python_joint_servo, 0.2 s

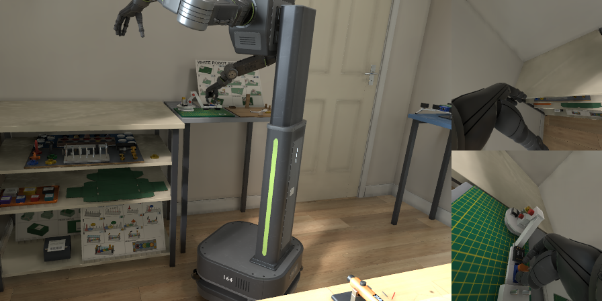R joints 17 62 -51 102 32 -33 27, 459 -304 854, 5 -8 -100, 92 38 2, 9, tips 12 24 105, 12 55 106, 5 36 55, -9 34 49, -18 34 45. L joints -61 74 81 131 80 -76 26, 380 402 1195, 0 0 -100, -100 0 0, 81, tips 13 10 103, 18 -89 104, 3 -90 105, -11 -90 102, -24 -88 86. Torso joints 845. Base. Camera -635 1472 1205, 46 -84 -29, -86 -50 6
right.servo_j([0.301, 1.088, -0.899, 1.777, 0.561, -0.584, 0.463])
right.gripper.move(0.009)
right.move_thumb(0.012, 0.024, 0.105)
right.move_index(0.012, 0.055, 0.106)
right.move_middle(0.005, 0.036, 0.055)
right.move_ring(-0.009, 0.034, 0.049)
right.move_little(-0.018, 0.034, 0.045)
left.servo_j([-1.062, 1.298, 1.406, 2.286, 1.403, -1.323, 0.460])
left.gripper.move(0.081)
left.move_thumb(0.013, 0.010, 0.103)
left.move_index(0.018, -0.089, 0.104)
left.move_middle(0.003, -0.090, 0.105)
left.move_ring(-0.011, -0.090, 0.102)
left.move_little(-0.024, -0.088, 0.086)
torso.move(0.845)
base.move(0.000, 0.000, 0.000)

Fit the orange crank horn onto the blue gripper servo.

right.servo_j([0.302, 1.090, -0.898, 1.779, 0.562, -0.585, 0.463])
right.gripper.move(0.008)
right.move_middle(0.005, 0.037, 0.061)
right.move_ring(-0.009, 0.034, 0.054)
right.move_little(-0.018, 0.033, 0.047)
